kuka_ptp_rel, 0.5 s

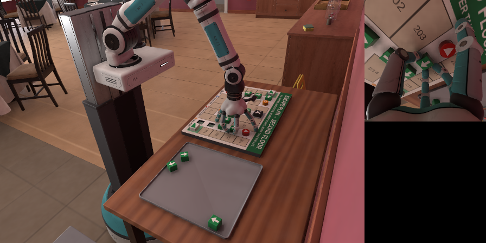R joints -17 45 110 0 25 101, 526 140 36, 0 0 -100, 11 -99 0, 35, tips 0 -25 147, 90 -29 145, 15 21 146, -14 21 147, -90 -29 145. Torso joints 746. Base. Camera 956 -676 689, -55 63 -55, 78 61 -9

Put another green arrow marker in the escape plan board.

PTP_REL {A1 5.58, A2 -2.69, A3 -0.48, A4 0.00, A5 3.17, A6 -14.51}
GRIP(46.2)
SET_thumb({thumb_x 0.0, thumb_y -3.3, thumb_z -0.5})
SET_index({index_x 21.1, index_y -6.2, index_z -14.2})
SET_middle({middle_x 2.3, middle_y 2.5, middle_z 1.0})
SET_ring({ring_x -1.7, ring_y 2.3, ring_z 0.0})
SET_little({little_x -21.1, little_y -7.2, little_z -14.5})
